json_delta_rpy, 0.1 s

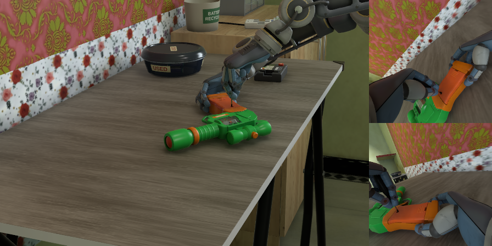R 861 -171 21, -26 85 -45, 96 29 0, 44, tips 13 11 104, 20 67 105, 5 67 105, -9 37 46. L 818 -113 68, 11 1 -99, -92 -37 -11, 0, tips 13 -41 104, 20 -45 106, 4 -43 105, -9 -37 47. Camera 664 1172 446, 19 -93 -33, -98 -20 -2

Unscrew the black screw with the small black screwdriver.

{"right": {"grip": 0.36}, "left": {"position": {"x": 0.5, "y": -0.2, "z": 4.4}}}
